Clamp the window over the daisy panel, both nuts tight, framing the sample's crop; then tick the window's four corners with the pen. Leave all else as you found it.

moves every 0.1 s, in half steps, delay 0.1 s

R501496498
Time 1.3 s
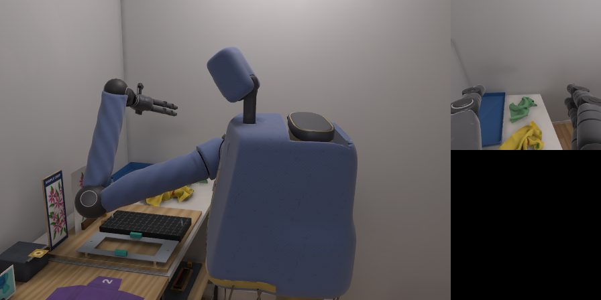C516 R422584707537537585593493463152t500408677i515590678m485590678e390639570

R501494498
R503488497e500494500
R503480497e502486499
R503472497e502478501
R503466497e502472501
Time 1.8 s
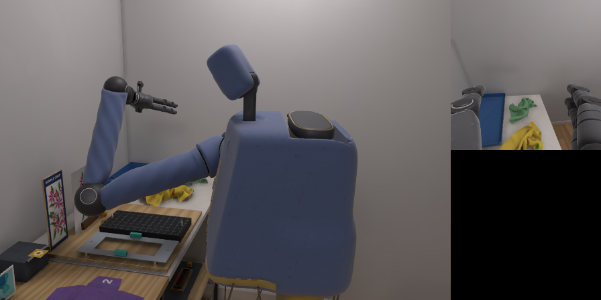C516 R422582707537537585593493463152t500408677i515590678m485590678e390637570

R501460498e500464500
R501452498e499458502
R503444497e497452503
R503446497e499454502
R501452498e501460502
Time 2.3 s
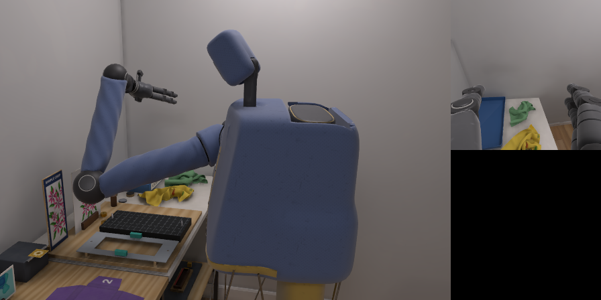C516 R422569707537537585593493463152t500408677i515590678m485590678e389626571

R501452498e501460502
R503454497e500460500
R503458497e500464500
R503460497e501468502
R503460497e502466501
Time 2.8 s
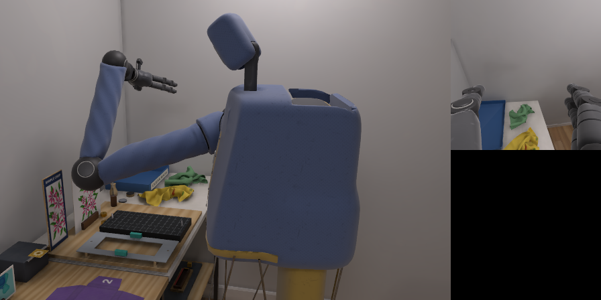C516 R422557707537537585593493463152t500408677i515590678m485590678e389614571

R503458497e502462499
R503454497e500460500
R503458497e501466502
R501460498e502468501
R501458498e502464499
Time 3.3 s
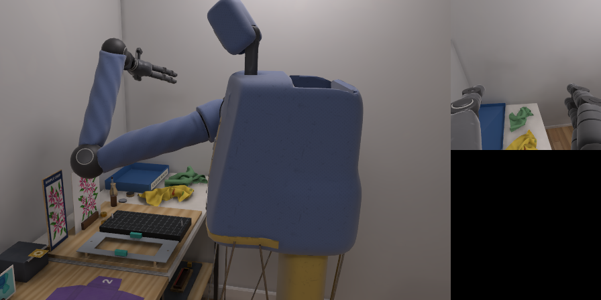C516 R422546707537537585593493463152t500408677i515590678m485590678e389603571

R503454497e500460500
R503456497e501462502
R503454497e501462502
R503454497e501460502
R503454497e500460500
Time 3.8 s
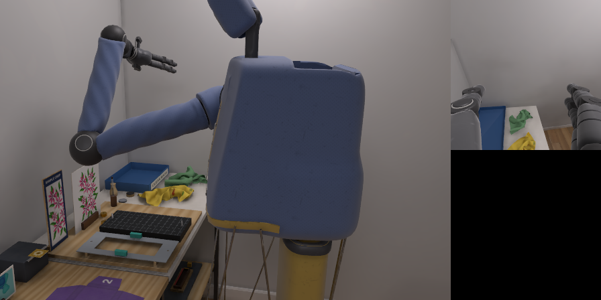C516 R422534707537537585593493463152t500408677i515590678m485590678e389592571

R503456497e500462500
R503458495e501464502
R501458496e501466502
R501460498e501466502
R503460497e501466502
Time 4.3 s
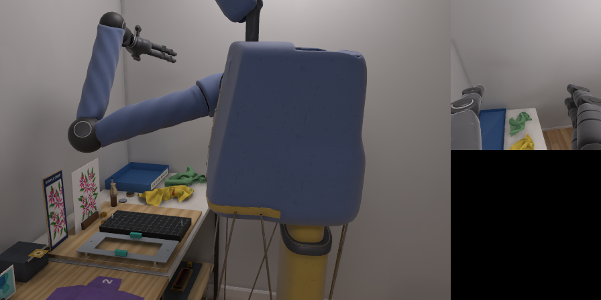C516 R422523707537537585593493463152t500408677i515590678m485590678e389580571

R503460497e502466499
R503456497e500462500
R503458497e501464502
R503462497e502468501
R503468497e506472498
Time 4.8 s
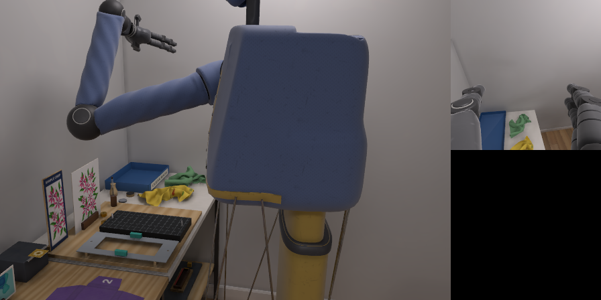C516 R422514707537537585593493463152t500408677i515590678m485590678e389570571

R503476497e504480499
R503484495e502490499
R503490495
hold
hold
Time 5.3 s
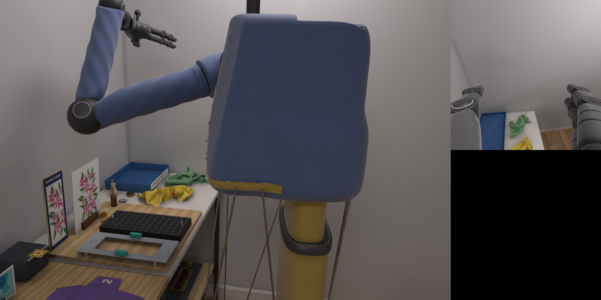C516 R422509707537537585593493463152t500408677i515590678m485590678e390565570

hold
B497500498
B486500490
B472500480
B460499471
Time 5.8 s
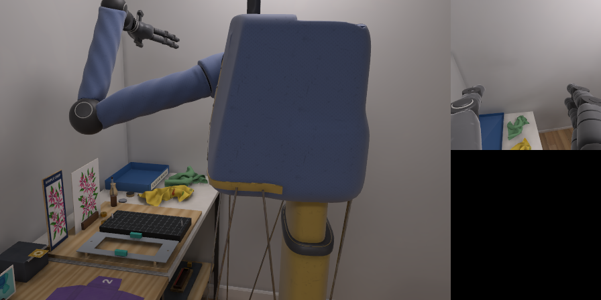C516 R428509709539537585592493461152t500408677i515590678m485590678e393564572

B450499464
B444500460
B442501458
B443500459
B449500464
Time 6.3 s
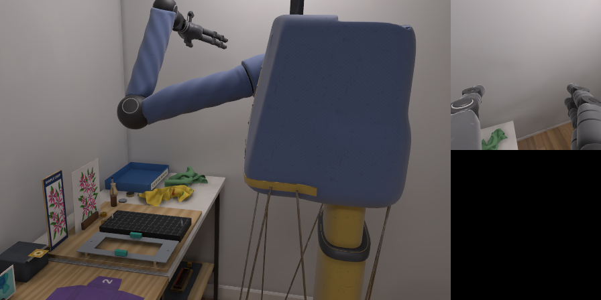C516 R485509720550537578585494448152t500408677i515590678m485590678e425564588

R493498498 B459500471
B472500479
B486499489
hold
hold
